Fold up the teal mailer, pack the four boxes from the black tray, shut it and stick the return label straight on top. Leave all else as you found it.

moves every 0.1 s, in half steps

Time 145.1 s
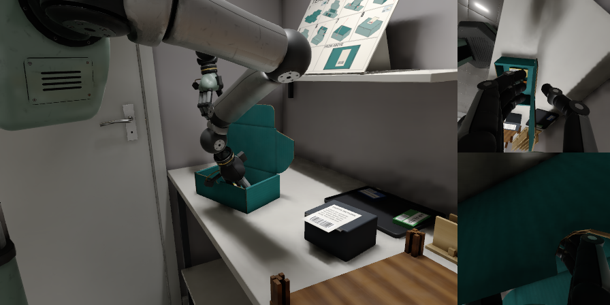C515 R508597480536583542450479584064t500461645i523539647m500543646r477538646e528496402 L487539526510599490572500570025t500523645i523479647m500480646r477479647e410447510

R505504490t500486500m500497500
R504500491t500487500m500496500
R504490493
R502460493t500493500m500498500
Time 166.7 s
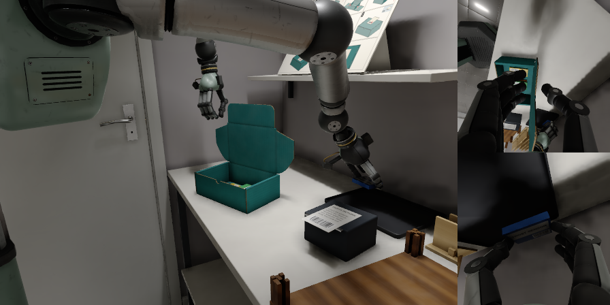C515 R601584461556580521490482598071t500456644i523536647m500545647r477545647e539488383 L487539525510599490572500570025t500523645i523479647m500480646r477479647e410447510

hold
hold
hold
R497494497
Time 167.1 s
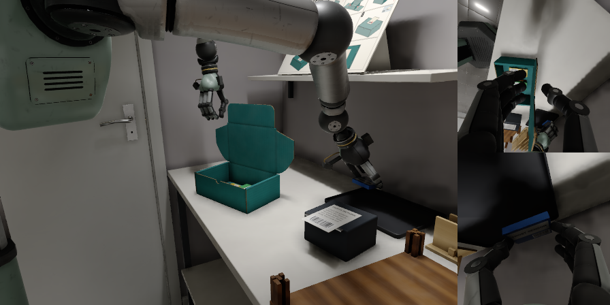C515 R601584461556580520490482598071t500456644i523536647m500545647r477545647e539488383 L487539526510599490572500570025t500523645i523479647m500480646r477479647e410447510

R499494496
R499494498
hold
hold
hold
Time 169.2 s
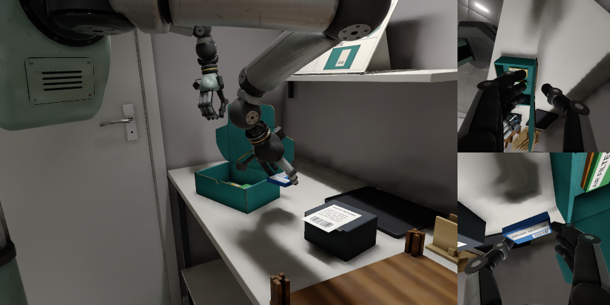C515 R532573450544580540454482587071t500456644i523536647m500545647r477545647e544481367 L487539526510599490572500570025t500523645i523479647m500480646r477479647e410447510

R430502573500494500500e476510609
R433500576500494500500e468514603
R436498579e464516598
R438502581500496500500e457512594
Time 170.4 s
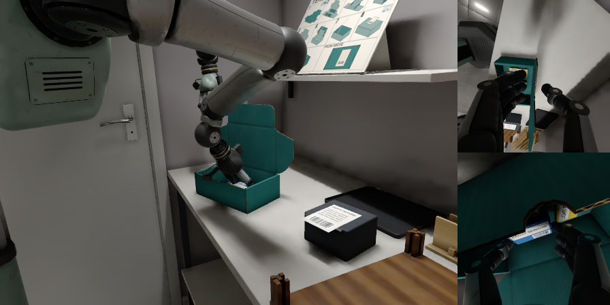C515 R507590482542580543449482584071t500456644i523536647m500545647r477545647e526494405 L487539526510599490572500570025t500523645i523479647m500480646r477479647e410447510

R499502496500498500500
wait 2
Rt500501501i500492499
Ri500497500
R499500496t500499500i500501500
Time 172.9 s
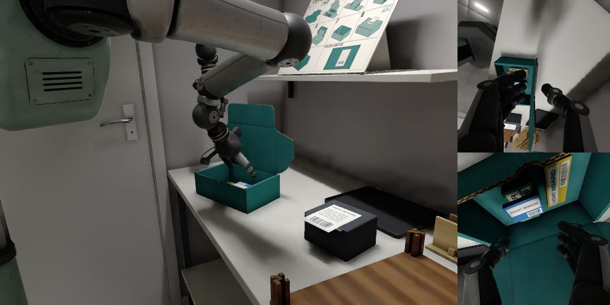C515 R507577481541580543448482584082t500449645i523548647m500549647r477549647e528488404 L487539526510599490572500570025t500523645i523479647m500480646r477479647e410447510

hold
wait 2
R499500498
hold
hold
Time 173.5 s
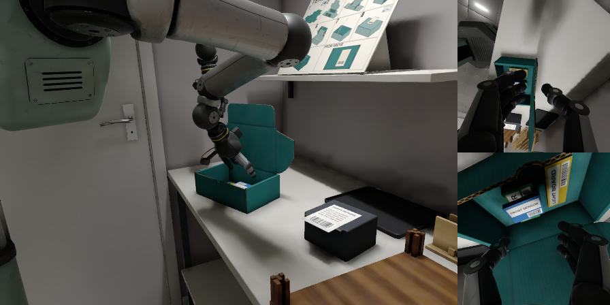C515 R507577481541580543448482584082t500449645i523548647m500549647r477549647e528488404 L487539526510599490572500570025t500523645i523479647m500480646r477479647e410447510

hold
R507488488496486499500t500503500i500497500m500497500r500497500
R515478479491472498500t500507500i500494500m500493500r500493500
R517474474489466497500t500510500i500491500m500490500r500490500
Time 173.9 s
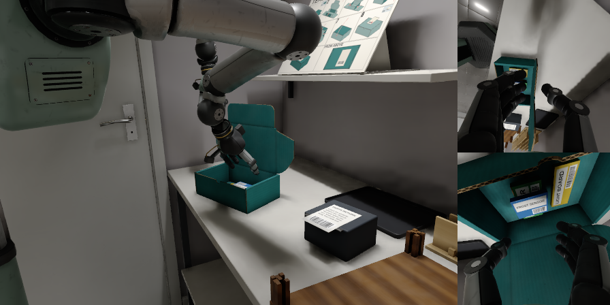C515 R509575478536582545438486577074t500453645i523544647m500545647r477545647e532485400 L487539526510599490572500570025t500523645i523479647m500480646r477479647e410447510

R517474474489466497500t500510500i500489500m500489500r500489500e534460453
R517474474489466499500t500508500i500488500m500488500r500488500e527460450
R516474477489466499500t500507500i500488500m500488500r500488500
R516474477489466497500t500508500i500488500m500488500r500488500
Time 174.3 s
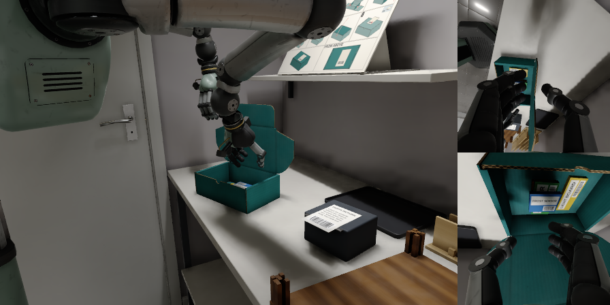C515 R513569473526585546419493559052t500462645i523531647m500531647r477531647e538477389 L487539526510599490572500570025t500523645i523479647m500480646r477479647e410447510

R516474477491466496500t500510500i500488500m500488500r500488500
R516476477491466498500t500511500i500494500m500495500r500495500
R518476476489466497500t500512500i500495500m500495500r500495500
R518474476489466497500t500507498i500495499m500496499r500496499
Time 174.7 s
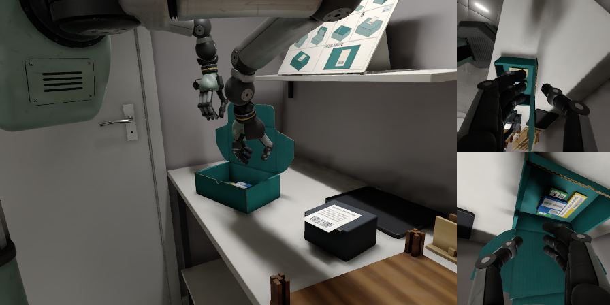C515 R517564468516588545407499536032t500473645i523522647m500523647r477523647e542472378 L487539526510599490572500570025t500523645i523479647m500480646r477479647e410447510

R517474478489468497500t500502500i500498500m500498500r500498500
R517474478489468497500t500502500m500499500r500499500e505474474
R517476478489466497500t500506498i500497499m500498499r500498499e503472476
R517476478489466497500t500513496i500494498m500494498r500494498
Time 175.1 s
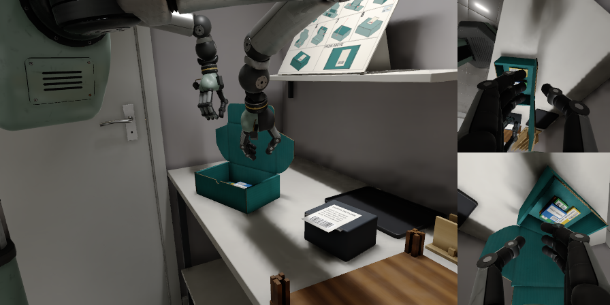C515 R521559463507591540401503511025t500478644i523519646m500520646r477520646e543466371 L487539526510599490572500570025t500523645i523479647m500480646r477479647e410447510

R516474483489466497500t500501500i500500499m500499500r500499500
R519474488489468497500i500503501m500502501r500502501
R521474494489468497500i500504501
R521472500489466497500
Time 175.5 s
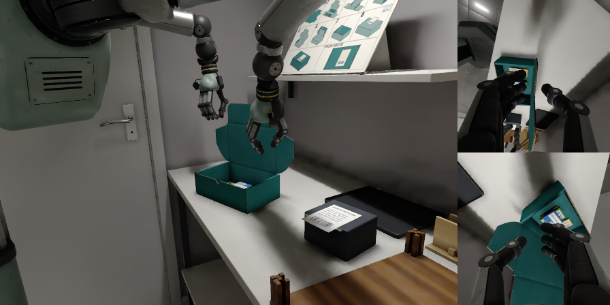C515 R525554461499594533401504485025t500478644i523520646m500521646r477521646e543461369 L487539526510599490572500570025t500523645i523479647m500480646r477479647e410447510

R523470506489466497500
R525470507489466497500
R523472508489466497500
R523472508489466497500e485470540
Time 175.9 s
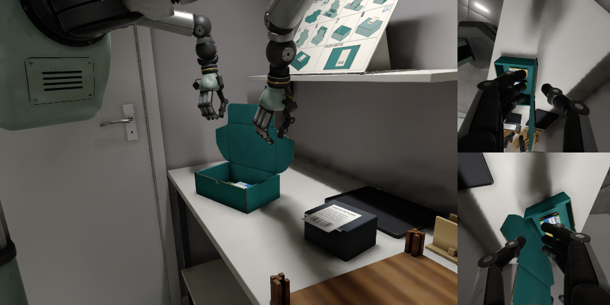C515 R531548463493597524409504459026t500478645i523521647m500521647r477521647e541456373 L487539526510599490572500570025t500523645i523479647m500480646r477479647e410447510

R523472508489468497500
R523470506489468497500
R524472510489468497500
R535478519491470496500
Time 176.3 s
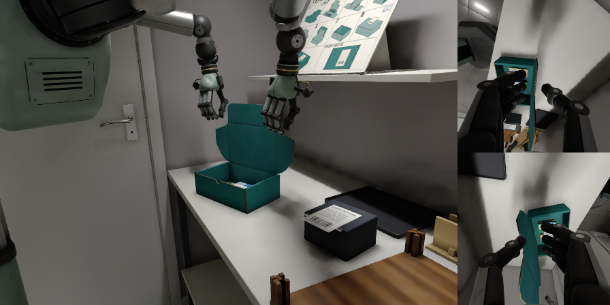C515 R537542465490599514422501438026t500478645i523521647m500521647r477521647e538449381 L487539526510599490572500570025t500523645i523479647m500480646r477479647e410447510

R539488528493476496500
R526494519495486497500
hold
R499498498
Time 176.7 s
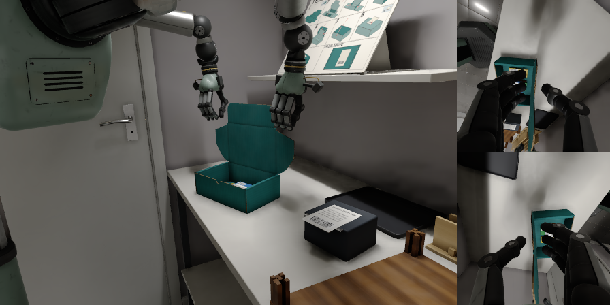C515 R542541468490599510428499431026t500478645i523521647m500521647r477521647e534448390 L487539526510599490572500570025t500523645i523479647m500480646r477479647e410447510

hold
R498502499t500501500i500498500m500498500r500498500 L499502496t500498500i500503500m500501500r500502500
R497530505499500502500t500504500i500495500m500495500r500495500 L504530499499500502500t500495500i500506500m500504500r500505500
R496558509 L508558498
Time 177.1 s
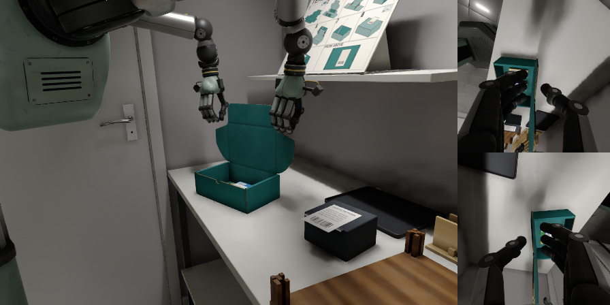C515 R541546469489599509428498431022t500479645i523518647m500519647r477518647e534450391 L488544525509599489572501570021t500520645i523482647m500482646r477482647e412449510

R496562509t500504500i500495500m500495500r500495500 L510562497498502501500t500495500i500506500m500504500r500505500
R495548506500500500500t500504500i500495500m500495500r500495500 L505548496t500495500i500506500m500504500r500505500
R492532500t500504500i500495500m500495500r500495500 L500532492t500495500i500506499m500504500r500505500
R493518498t500504500i500495500m500495500r500495500 L498518492t500495500i500506499m500504500r500505500
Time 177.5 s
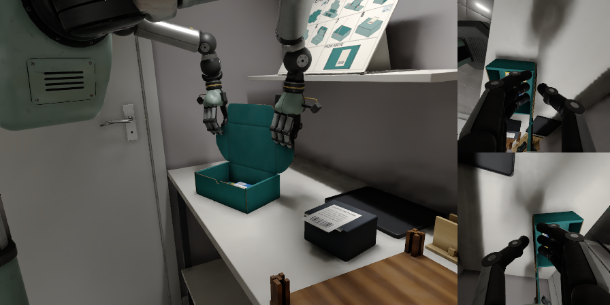C515 R541556470489599509428498431012t500483645i523513647m500513647r477513647e534456394 L490554525509599488572502569011t500515645i523489647m500486646r477488647e415456510

R495508497t500504500i500495500m500495500r500495500 L496508495t500495500i500506500m500504500r500505500
R497502497500502500500t500504500i500495500m500495500r500495500 L497502497502496499500t500495500m500504500r500505500
R494500493501516498500t500504500i500495500m500495500r500495500 L494500493502482499500t500495500i500505500m500504500r500505500
R488498489501530498500t500504500i500495500m500495500r500495500 L488500487501470498500t500501500m500505500r500505500
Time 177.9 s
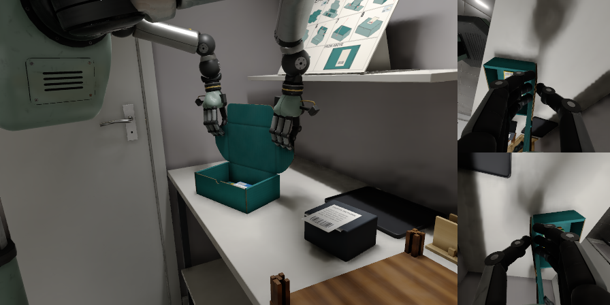C515 R540557470491599510422499437002t500487645i523507647m500507647r477508647e535457393 L489554524510599490566501575003t500511645i523494647m500490646r477492647e414457511

R483498486503538497500t500504500i500496500m500496500r500499500 L485498484503464497500t500501500i500501500m500505500r500501500
R482498487503540497500t500504498i500498499m500498499r500497498e509502481 L484500482503462497500m500505500
R482498489502538499500t500513494i500495497m500494497r500492496 L489500482501462498500t500489495i500504498m500503498r500505497
R483500490502536501500t500521488i500491494m500490494r500486493 L491500482499462498500t500480491i500509496m500506497r500511496
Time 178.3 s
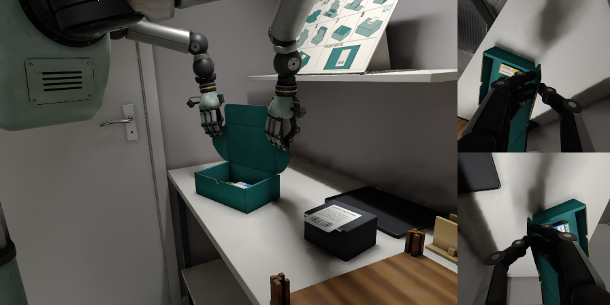C515 R537557467496599514408501462000t500489645i523503645m500505646r477509647e537458388 L486554521514599495541498591000t500512645i523496646m500495646r477492647e407458514

R481500493503538503500t500522487i500491495m500489494r500485493 L491502482498462499500t500473486i500513494m500509495r500514494
R479498494501538504500t500522488m500489495r500484493 L492500481495462497500t500476487i500510495m500510495r500515494
R479498494502538506500 L492500481495462497500r500514493
R480498495504536505500i500492497 L494500481497464497500
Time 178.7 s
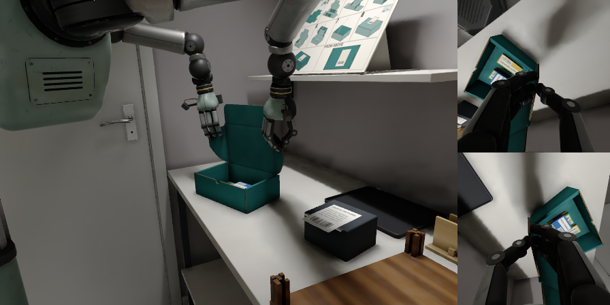C515 R533557466497599516401499490000t500490644i523502644m500505646r477507647e539460384 L485555517517599497513501599000t500510645i523497646m500495645r477493647e403460516

R478498496506538505500 L494500479496462495500
R480500497506538505500 L496500478496464493500
R478500496509536502500 L495504476498464492500
R476502495512534499500 L493506477499464488500e478514509
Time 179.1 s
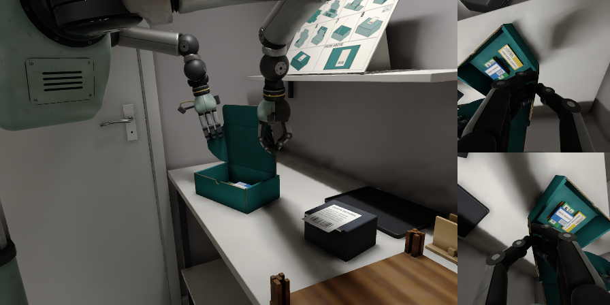C515 R529558465501598522402497518000t500490644i523503645m500505646r477506646e541463381 L484555513522598500485503599000t500510645i523497646m500495645r477493647e398463518

R473504493515536500500 L493506475500466485500e474516510
R474504495516536499500 L494508473501466483500e474520510
R474506497516534499500 L495508474501466483500e475518507
R474506497519534501500i500490495r500487494e504518486 L495510474499466482500i500512494r500513494
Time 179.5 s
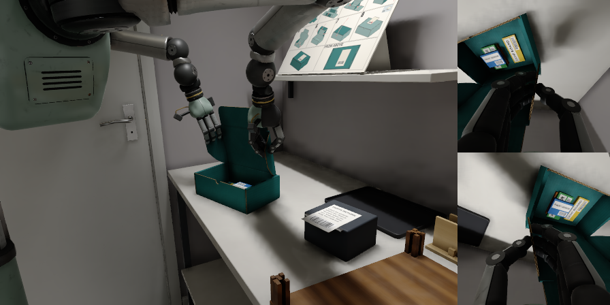C515 R524559464509595531410494543000t500490644i523503645m500505646r477506646e542467376 L483557508532594508460506592000t500510644i523497646m500495645r477494647e392466520

R476506497521532502500 L497510476498468480500
R477508498521530502500 L500510477498470478500
R477510498522530504500 L498512478495472476500
R479508500524528505500 L498510480495472474500
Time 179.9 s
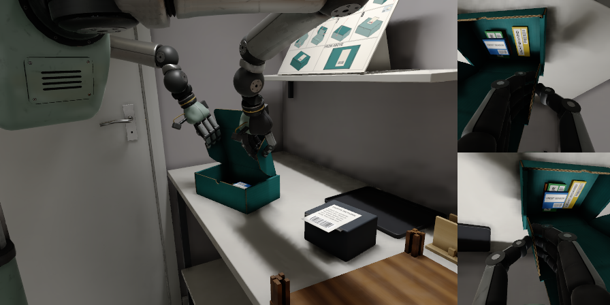C515 R520561464515589543423483562000t500490644i523504645m500505646r477505646e543471372 L482559504544589514441517579000t500510644i523497646m500495646r477494647e386471522

R479508500526526505500 L500512479495472474500
R479510500528524502500 L500514479497476474500
R478516496530514497500 L496520478504488470500
R478522490533504490500t500521489i500487494r500489495 L488526479509498468500
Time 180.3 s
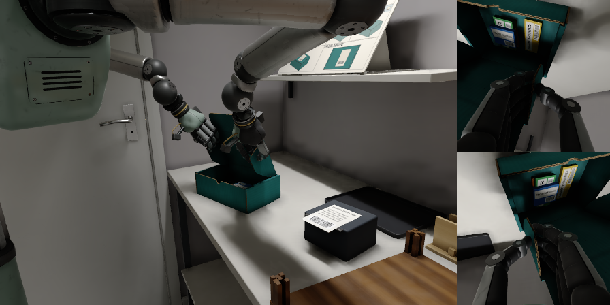C515 R516564464523578558433469567000t500490644i523505646m500505646r477504646e544479366 L482562501559578521435530570000t500510644i523495646m500495646r477495646e379479523

R479524485529496485500 L484526480514504469500t500478488i500515492
R483520486525492484500e493562433 L487524483516508475500e437558491
R486520487524490483500i500485492r500491495e487570435 L487524485514510477500e439564484
R487524485522490481500e482570451 L487526485519510480500e446570480
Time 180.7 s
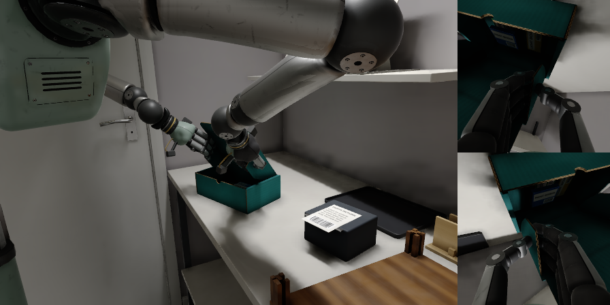C515 R514569461528564572426466559000t500490644i523506646m500505646r477504646e542492352 L479567498573564526444534575000t500509644i523495646m500494646r477495646e365492521

R490524486519492478500e479568471 L488526487522510481500e460570476
R492520488515494481500e481556485 L489522491519508486500i500517492r500510495e473554479
R496508495507496490500e490528495 L494512493
R498502499503496495500 L499504496
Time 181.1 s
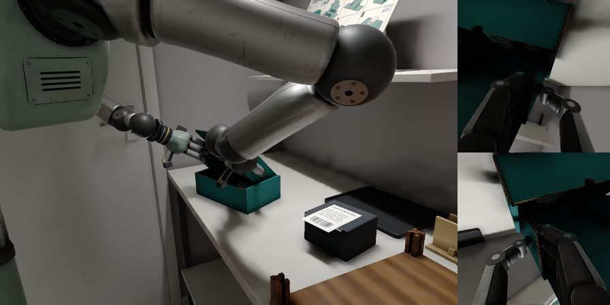C515 R513572459532556577422469555000t500490644i523505646m500505646r477505646e539502347 L477570497578555530448530580000t500509644i523495646m500494646r477494647e359502517

hold
R498498501
Lt500482491i500514493m500509496r500510496
R496504499502496493500 L499506496505506496500t500492496i500506497m500504498r500504498
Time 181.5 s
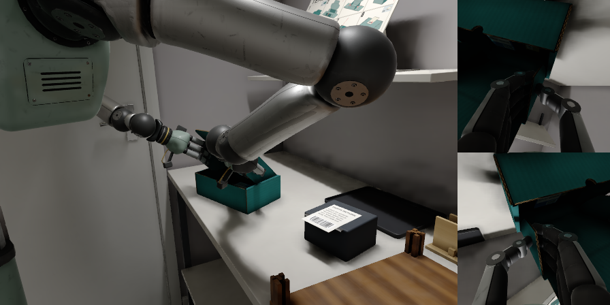C515 R513572459532555577421470554000t500490644i523505646m500505646r477505646e539503347 L477570497578555530449530580000t500510644i523495646m500494646r477494647e358502517

R494510495505494488500 L496512495513508494500t500501500i500499500m500499500r500500499
R494512493506492486500t500520490i500484492 L494516493515508496500r500499500
R496512493506492484500 L494516493515508496500m500499500r500499500
R494512495504494484500 L494514495515508496500t500501500i500500499r500499500
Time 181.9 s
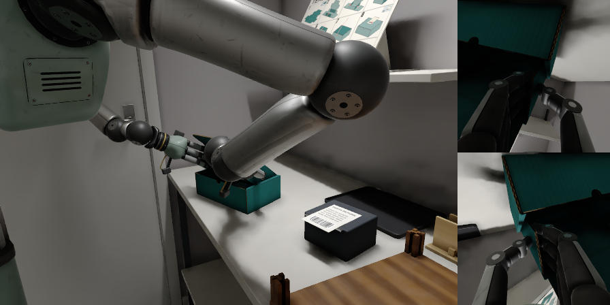C515 R513575458534549580416476549000t500490644i523505646m500505646r477506646e537507348 L476573497582549531454524585002t500512644i523493647m500493646r477493647e358506516

R495510497504494486500 L495514497513506496500t500502500i500498500m500498500r500497500
R495508497504494491500 L495510497510504497500t500506500i500493500m500494500r500493500
R497506497502496491500 L495506497508504498500t500511500i500487500m500490500r500489500
L484492488t500515500i500486500m500487501r500487500
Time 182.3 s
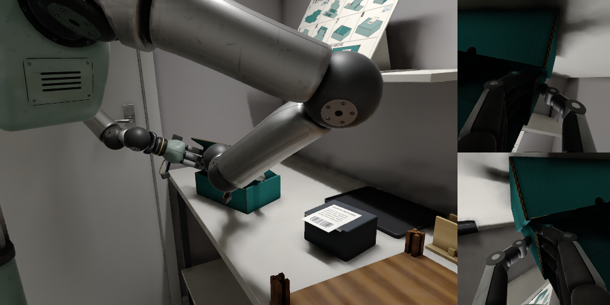C515 R513576457535545582414481547000t500490644i523504646m500505646r477506646e536510348 L475574496584545531457519588015t500519645i523485647m500486646r477485647e358508514

R496502499 L468478476t500519499i500487500m500486500r500487500
L463472473505506509500t500513500i500488500m500487500r500487500
L465476479510514520500t500511500i500488500m500487500r500488500e477456513
L464480492514518525500t500505500r500491500
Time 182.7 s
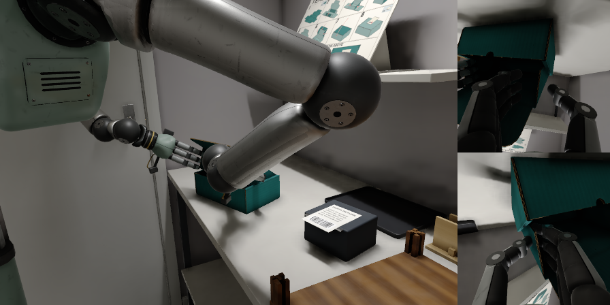C515 R512576457535545582414481547000t500490644i523504646m500505646r477506647e536510349 L467569491581551528461510592046t500534645i523470647m500471647r477471647e353504515

L461480503514520525500t500502500
L454482513514522525500
L452484522516524525500
L458482527516524525500
